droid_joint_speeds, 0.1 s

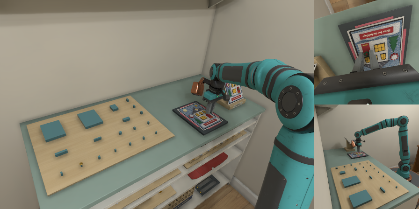R joints 57 8 105 0 68 -34, 420 -544 829, 0 0 -100, 38 92 0, 17. Camera 247 365 1417, 40 -73 -55, -85 -52 8

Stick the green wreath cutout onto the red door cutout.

[0.00, 0.02, 0.04, 0.00, -0.05, 0.00, 0.87]
